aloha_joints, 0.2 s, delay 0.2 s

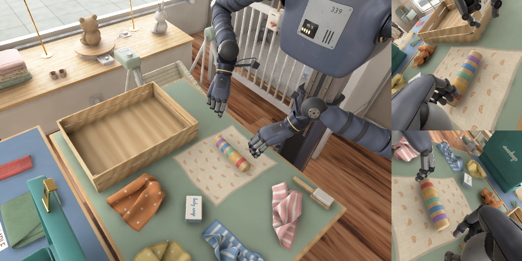R joints -21 54 -28 140 17 -54 23, 288 -176 912, 0 0 -100, 83 56 0, 15, tips 15 26 125, 15 67 126, 6 44 75, -10 40 66, -21 39 60. L joints -2 32 -60 130 -5 -69 32, 272 31 876, 0 0 -100, -81 59 0, 63, tips 15 -8 125, 21 -86 126, 4 -85 125, -12 -86 122, -28 -88 109. Torso joints 823. Base. Camera 872 328 1604, -46 -51 -72, -76 65 3
[-0.032, 0.562, -1.046, 2.271, -0.084, -1.196, 0.564, 0.65, 0.015, -0.008, 0.125, 0.021, -0.086, 0.126, 0.004, -0.085, 0.125, -0.012, -0.086, 0.122, -0.028, -0.088, 0.109, -0.371, 0.950, -0.482, 2.438, 0.291, -0.939, 0.400, 0.16, 0.015, 0.026, 0.125, 0.015, 0.067, 0.126, 0.006, 0.044, 0.075, -0.010, 0.040, 0.066, -0.021, 0.039, 0.060, 0.823, 0.000, 0.000, 0.000]

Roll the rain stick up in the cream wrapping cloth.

[-0.026, 0.731, -1.094, 2.280, 0.002, -1.011, 0.488, 0.66, 0.015, -0.007, 0.125, 0.020, -0.086, 0.126, 0.004, -0.085, 0.125, -0.012, -0.086, 0.122, -0.028, -0.088, 0.109, -0.480, 0.910, -0.577, 2.353, 0.148, -0.784, 0.327, 0.15, 0.015, 0.026, 0.125, 0.015, 0.068, 0.126, 0.006, 0.043, 0.075, -0.010, 0.040, 0.067, -0.022, 0.039, 0.060, 0.823, 0.000, 0.000, 0.000]
